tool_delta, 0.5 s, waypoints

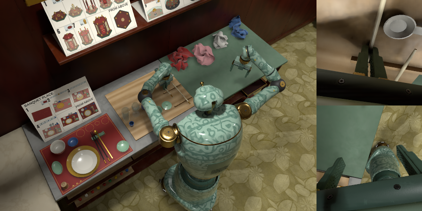R 605 1394 1168, 0 100 1, 89 1 -47, 99. L 104 1596 1171, 4 100 -7, 84 1 55, 6. Base. Camera 1627, 3 84 54, 100 -3 0

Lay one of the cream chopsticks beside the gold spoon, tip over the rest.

R500500500 L495490474500500500494 B500500500
